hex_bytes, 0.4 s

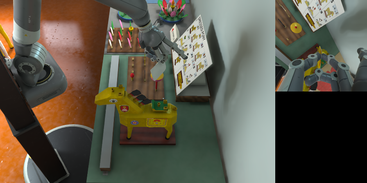R 96 839 873, 38 92 -9, 73 -37 -57, 0, tips 0 -11 174, 30 115 164, 0 8 176, -30 -25 119. Base. Camera 1266, -1 78 63, 100 1 0

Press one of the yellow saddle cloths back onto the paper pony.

79E412A797415E7A46FFF800800800800800800800800800800800800800800800
